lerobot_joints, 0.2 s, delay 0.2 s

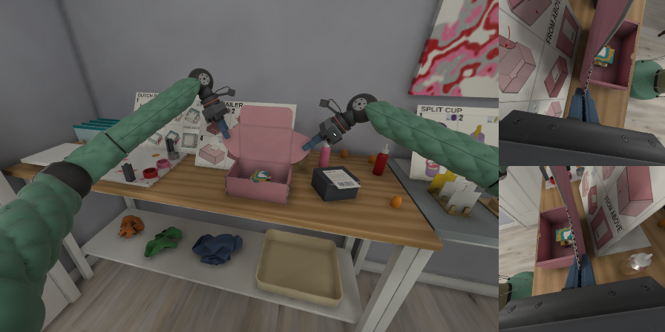R joints 86 35 -73 89 114 -67 -39, 867 -5 157, 0 72 -69, 100 0 0, 2. L joints 79 45 -54 86 100 -101 -48, 868 290 175, -1 -43 -90, -100 0 1, 2. Torso joints 481. Base. Camera 153 24 448, 85 21 -47, 24 -97 0
{"right_j1.pos": 85.6, "right_j2.pos": 34.7, "right_j3.pos": -72.6, "right_j4.pos": 88.9, "right_j5.pos": 113.8, "right_j6.pos": -67.0, "right_j7.pos": -39.1, "right_grip.pos": 2, "left_j1.pos": 79.0, "left_j2.pos": 45.4, "left_j3.pos": -54.4, "left_j4.pos": 85.6, "left_j5.pos": 99.7, "left_j6.pos": -100.6, "left_j7.pos": -48.4, "left_grip.pos": 2, "t1.pos": 481.3, "forward.pos": 0.0, "left.pos": 0.0, "turn_left.pos": 0.0}

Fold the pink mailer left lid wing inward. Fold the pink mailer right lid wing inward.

{"right_j1.pos": 86.4, "right_j2.pos": 36.7, "right_j3.pos": -74.0, "right_j4.pos": 93.5, "right_j5.pos": 108.7, "right_j6.pos": -61.8, "right_j7.pos": -29.8, "right_grip.pos": 0, "left_j1.pos": 78.4, "left_j2.pos": 46.8, "left_j3.pos": -54.0, "left_j4.pos": 88.7, "left_j5.pos": 98.3, "left_j6.pos": -98.1, "left_j7.pos": -40.5, "left_grip.pos": 0, "t1.pos": 481.3, "forward.pos": 0.0, "left.pos": 0.0, "turn_left.pos": 0.0}
